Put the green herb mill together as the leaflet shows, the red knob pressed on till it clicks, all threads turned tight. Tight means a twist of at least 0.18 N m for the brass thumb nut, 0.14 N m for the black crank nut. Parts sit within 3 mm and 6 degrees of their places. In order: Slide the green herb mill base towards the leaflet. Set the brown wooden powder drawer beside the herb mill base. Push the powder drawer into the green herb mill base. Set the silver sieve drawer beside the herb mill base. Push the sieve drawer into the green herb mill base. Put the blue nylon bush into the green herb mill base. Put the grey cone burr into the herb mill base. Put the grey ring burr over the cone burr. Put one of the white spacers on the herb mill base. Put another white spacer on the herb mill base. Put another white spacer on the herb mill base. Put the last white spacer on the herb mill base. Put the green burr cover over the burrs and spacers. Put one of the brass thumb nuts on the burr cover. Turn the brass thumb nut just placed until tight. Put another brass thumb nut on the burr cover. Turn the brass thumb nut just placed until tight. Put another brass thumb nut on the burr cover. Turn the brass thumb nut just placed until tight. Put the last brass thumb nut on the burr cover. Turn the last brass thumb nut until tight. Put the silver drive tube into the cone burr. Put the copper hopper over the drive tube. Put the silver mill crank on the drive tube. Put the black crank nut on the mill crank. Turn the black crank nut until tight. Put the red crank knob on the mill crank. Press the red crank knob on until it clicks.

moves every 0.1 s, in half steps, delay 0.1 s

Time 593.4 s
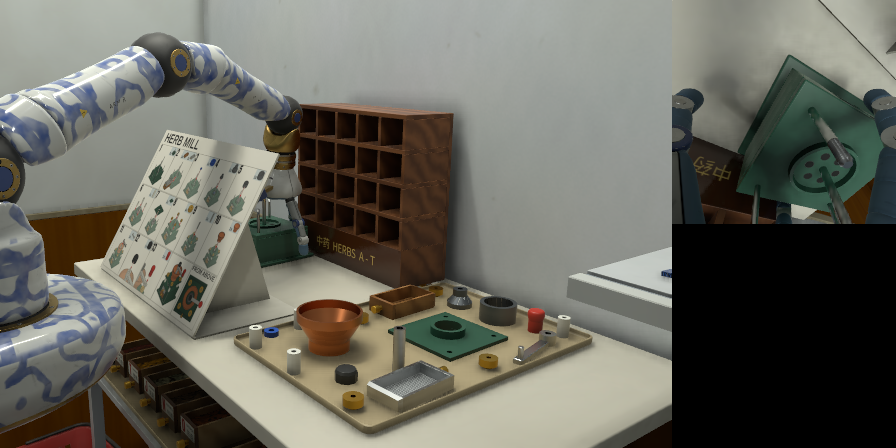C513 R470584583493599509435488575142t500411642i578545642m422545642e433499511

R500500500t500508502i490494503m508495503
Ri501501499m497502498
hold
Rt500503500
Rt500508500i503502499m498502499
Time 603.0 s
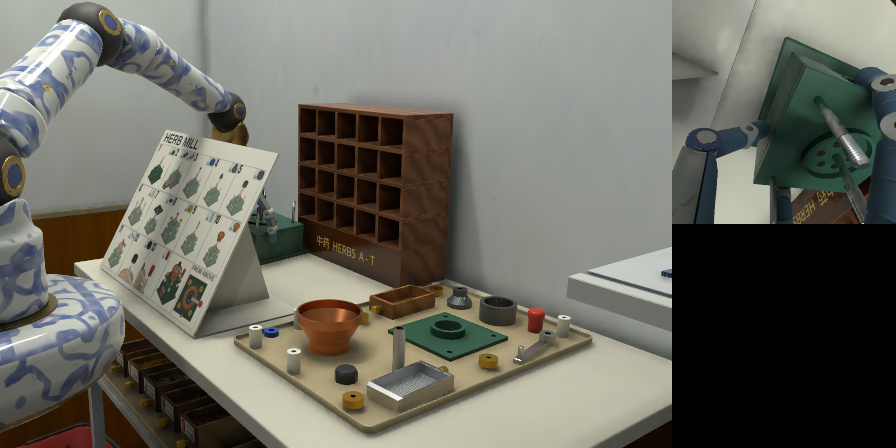C513 R455582583511599510580485558101t500475645i588525638m448529651e407488514

R530512456i419478505
hold
hold
Rm547475489
R520512470
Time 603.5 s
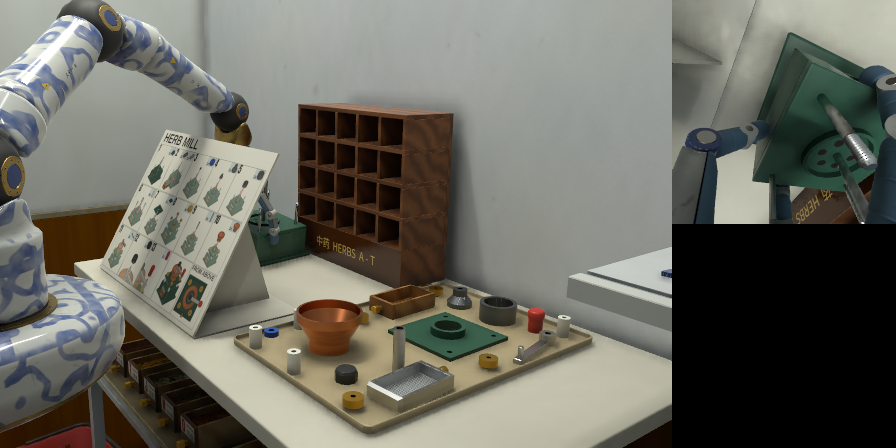C513 R456582581512599510580485557101t500475645i589526637m449527652e407486513

R517512475
R513510483497514503500
R501506498t500506498i421480502
R494504507503504505500i424481499
R494502509i427483499m558483490
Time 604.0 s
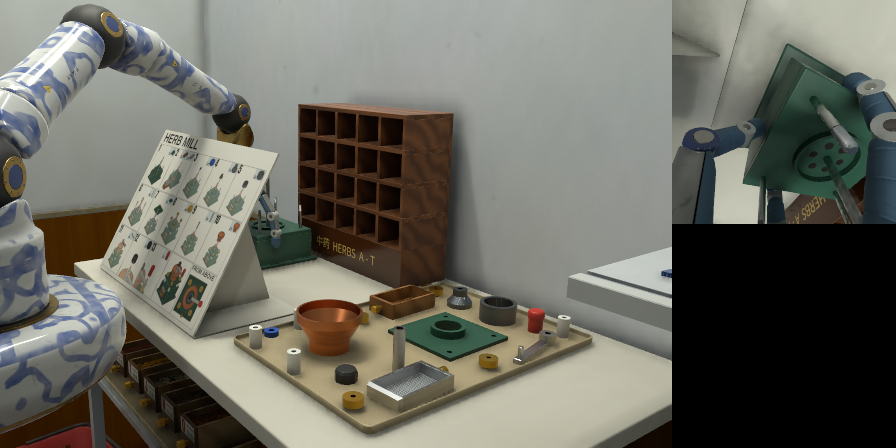C513 R458583580513599505583486555100t500471646i578520644m439520650e407489515

R491502510t500508497i430484498m561483489
R490502514503502503500i433484499
R488502513503500503500i436484499m563485491
R488502515m564487492
R485502517i440483498m565488492
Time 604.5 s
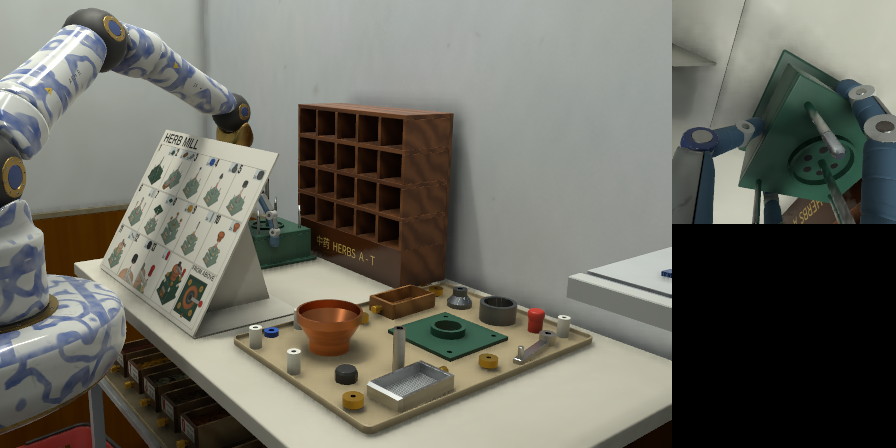C513 R457583582512599506583486554100t500470646i571520646m433518648e408490516

R485502517t499509497i442483498m567489492
Rt499509497i444482498
R488502513500496500500t499509497m569490492
R488502513t499509497i445481498
Rt499509497i446481498m570491492
